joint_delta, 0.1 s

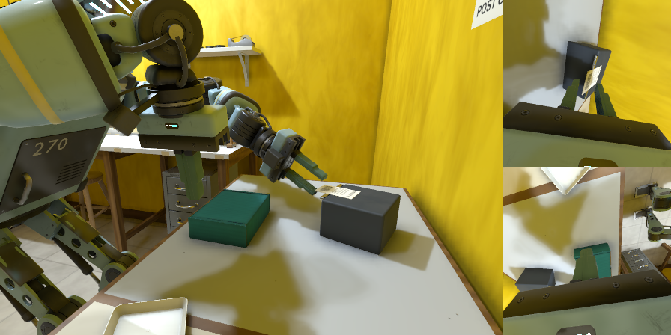R joints 118 43 -66 85 92 -100 -44, 594 -254 889, 2 21 -98, -100 7 0, 0. L joints 127 8 -108 67 37 -32 -16, 768 -45 846, 80 -39 -46, 42 -20 89, 30. Torso joints 281. Base. Camera 763 -614 1028, -22 94 -26, 97 22 0

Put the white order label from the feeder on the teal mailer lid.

R500500500500500500500501 L499487497474514511487500 B500500500
